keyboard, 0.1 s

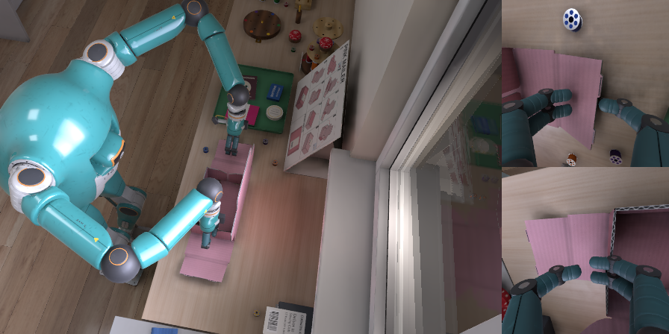R -84 1351 543, -3 98 -21, 19 21 96, 10, tips 0 -14 129, 12 13 131, -12 14 131. L -16 1398 911, -6 97 -25, 19 25 95, 35, tips 0 27 130, 12 -25 131, -12 -25 131. Base. Camera 2234, 3 86 51, 100 -3 0

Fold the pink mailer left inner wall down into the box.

R> z5 L> a2 r5 s8 k1 j1
